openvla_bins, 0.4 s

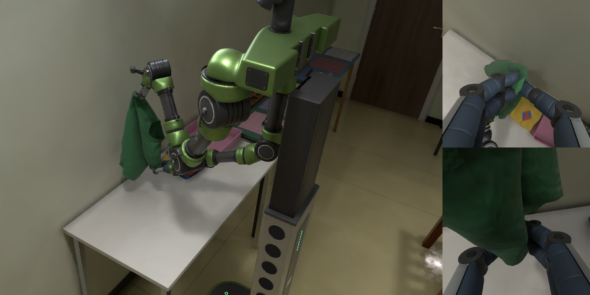R -316 98 1937, -84 10 54, 47 -37 80, 0, tips 0 -5 146, 12 5 148, -12 5 147. L -343 -223 1698, -53 53 67, 5 -76 64, 0, tips 0 10 145, 12 -4 147, -12 -4 146. Base. Camera 1328, 8 -83 -55

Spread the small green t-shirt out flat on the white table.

161 107 135 121 135 120 0 128 128 128 128 128 128 128 128 128 119 139 114 128 128 128 0 128 128 128 128 128 128 128 128 128 128 128 128
